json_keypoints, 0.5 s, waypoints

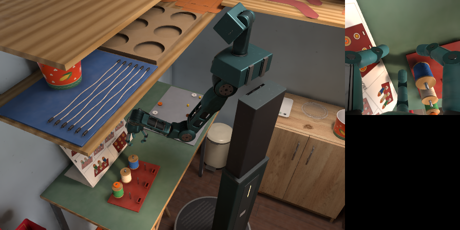R 414 283 988, 0 0 -100, -95 31 0, 54, tips 0 -35 152, 31 18 152, -31 18 152. Base. Camera -610 916 2223, 56 -50 -66, -66 -75 1
{"arm": {"points": [413.6, 282.7, 1107.5, 449.0, 271.5, 987.5, 378.3, 294.4, 987.5], "thumb": [0.0, -35.1, 152.4], "index": [31.0, 17.9, 152.0], "middle": [-30.7, 17.7, 152.1]}, "base": [0.0, 0.0, 0.000]}

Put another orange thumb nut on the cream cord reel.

{"arm": {"points": [522.8, 128.1, 1074.6, 559.4, 117.8, 954.8, 488.0, 139.0, 954.4], "thumb": [0.0, -34.5, 152.7], "index": [31.1, 17.6, 152.1], "middle": [-30.2, 17.5, 152.4]}}
